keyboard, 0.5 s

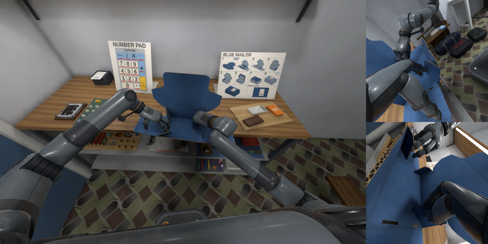R 91 530 458, 6 83 56, -82 -28 50, 0, tips 13 39 121, 24 52 125, 6 51 125, -14 43 56. L -143 523 404, 4 100 1, -99 4 9, 96, tips 17 13 122, 29 -107 123, 6 -108 124, -13 -40 66. Base. Head -6 49. Camera 1434, 0 76 65, 100 0 0

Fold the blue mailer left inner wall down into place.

L> a51 r68 s6 i9 q7 l6 index 0 1 0 B 0 0 -0.1
